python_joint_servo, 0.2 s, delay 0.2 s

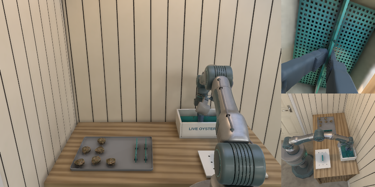R joints -16 61 54 0 64 -94, 737 204 76, 1 0 -100, -94 -35 -1, 3. Torso joints 216. Base. Camera -646 42 755, 87 35 -35, 37 -93 -2
arm.servo_j([-0.281, 1.069, 0.946, 0.000, 1.116, -1.644])
arm.gripper.move(0.003)
torso.move(0.216)
base.move(0.000, 0.000, 0.000)

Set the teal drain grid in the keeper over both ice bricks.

arm.servo_j([-0.279, 1.089, 0.933, 0.005, 1.115, -1.648])
arm.gripper.move(0.000)
